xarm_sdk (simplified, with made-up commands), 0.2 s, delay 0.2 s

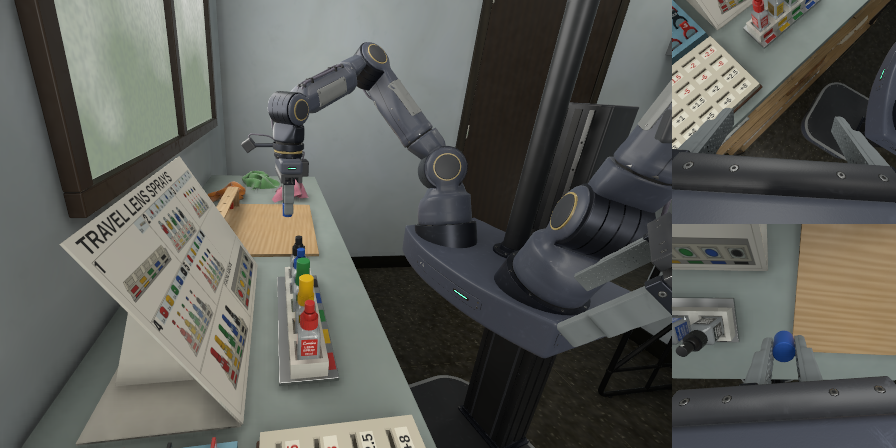R 476 -231 144, 0 0 -100, -12 -99 0, 23. L 336 351 234, 27 -52 -81, -89 -46 0, 110. Base. Camera 678 508 410, -38 -85 -37, -92 39 6
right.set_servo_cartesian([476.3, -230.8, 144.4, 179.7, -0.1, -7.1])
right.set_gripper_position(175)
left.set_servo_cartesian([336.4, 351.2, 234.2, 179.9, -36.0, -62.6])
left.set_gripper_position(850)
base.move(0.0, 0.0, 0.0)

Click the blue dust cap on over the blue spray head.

right.set_servo_cartesian([491.2, -112.3, 176.6, 179.7, 0.0, -6.5])
right.set_gripper_position(105)
left.set_servo_cartesian([336.6, 351.5, 234.1, 179.9, -36.1, -62.7])
base.move(0.2, -0.1, 0.0)
